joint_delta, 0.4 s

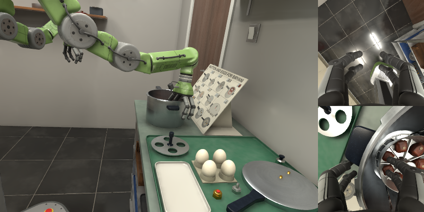R joints 14 32 21 44 126 131 36, 582 -345 69, -15 -6 -99, 14 99 -8, 74, tips 18 -45 146, 18 45 146, -18 45 147, -18 -45 146. L joints 33 -18 81 56 132 135 -154, 465 436 193, 19 7 -98, 33 -94 0, 40, tips 18 28 147, 18 -28 146, -18 -28 146, -18 28 146. Torso joints 787. Base. Camera -147 -869 409, 70 63 -33, 69 -72 10

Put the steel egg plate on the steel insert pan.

R499479571497437585436501t500500500i500500500m500501500r500500500 L500499501501500500499501t500500500i500500500m500500500r500500500 B500500500
